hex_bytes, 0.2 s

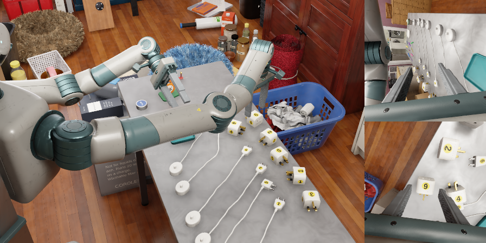R 251 1082 1329, -1 100 0, -75 0 -66, 68. L -26 977 1227, 46 43 -78, -40 88 25, 65. Camera 1151, -2 65 76, 100 2 0

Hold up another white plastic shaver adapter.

8127FF89D7FF7FF81C77A8008008018008008007E1
